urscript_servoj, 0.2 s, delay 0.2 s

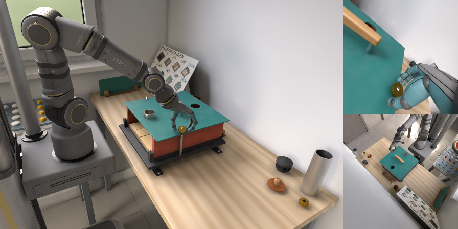R joints -32 -12 -58 131 -11 19 -1, 407 -158 160, 0 0 -100, 95 -31 0, 38, tips 13 13 105, 18 64 105, 3 64 105. Torso joints 515. Base. Camera 7 -748 601, 45 75 -48, 87 -50 4
servoj([-0.5510, -0.2089, -1.0079, 2.2919, -0.1966, 0.3322, -0.0235])
rq_move(135)
set_thumb([0.013, 0.013, 0.105])
set_index([0.018, 0.064, 0.105])
set_middle([0.003, 0.064, 0.105])
set_torso([0.515])
set_base([0.000, 0.000, 0.0000])

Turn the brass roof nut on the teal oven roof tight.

servoj([-1.1586, -0.7199, -1.5698, 2.0581, -0.2837, 0.7110, -0.8361])
rq_move(150)
set_thumb([0.012, 0.015, 0.105])
set_middle([0.003, 0.063, 0.105])
set_base([0.000, 0.000, -0.0001])
